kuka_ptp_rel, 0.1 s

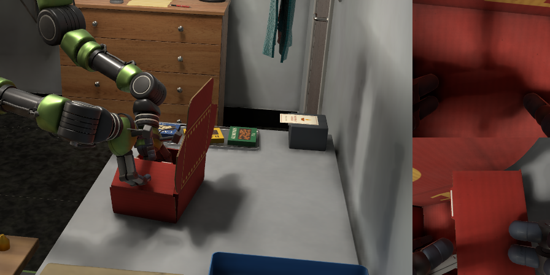R joints 19 -8 93 68 -79 64, 497 -192 894, 47 30 -83, -12 -91 -40, 47, tips 0 -33 129, 12 32 131, -12 30 130. L joints -30 10 67 38 -55 92, 494 -65 801, 25 0 -97, -13 -99 -3, 83, tips 0 50 146, 12 -49 147, -12 -50 146. Torso joints 753. Camera 769 -1384 1486, -11 92 -38, 99 14 3

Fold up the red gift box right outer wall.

R: PTP_REL {A1 -0.36, A2 0.32, A3 -1.06, A4 1.91, A5 -0.13, A6 -0.12}
R: GRIP(46.2)
L: GRIP(65.7)
L: SET_thumb({thumb_x 0.0, thumb_y -3.0, thumb_z -0.1})
L: SET_index({index_x 0.0, index_y 3.0, index_z 0.0})
L: SET_middle({middle_x 0.0, middle_y 1.0, middle_z -0.1})
